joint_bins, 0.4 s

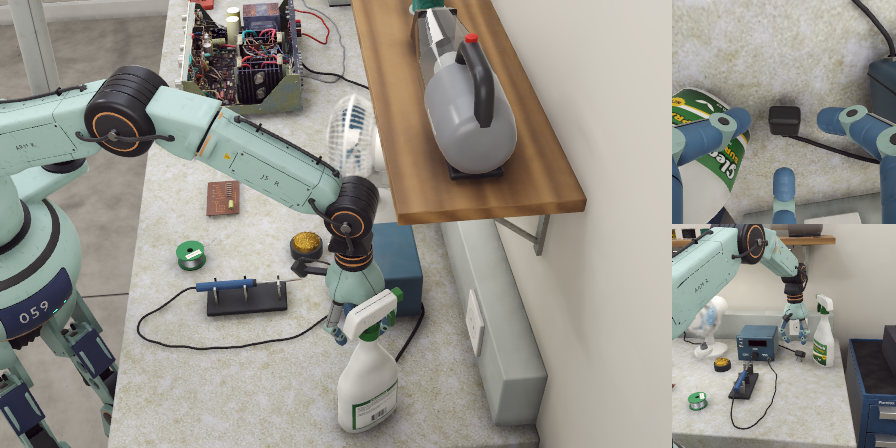R joints -26 55 57 -6 61 -59, 593 284 106, 4 -2 -100, 4 100 -2, 54, tips 0 -35 147, 30 18 147, -30 18 147. Torso joints 289. Camera 1141 -389 1138, -48 55 -68, 77 64 -2

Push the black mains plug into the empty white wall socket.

128 164 74 129 144 126 99 128 128 128 128 128 128 128 128 128 128
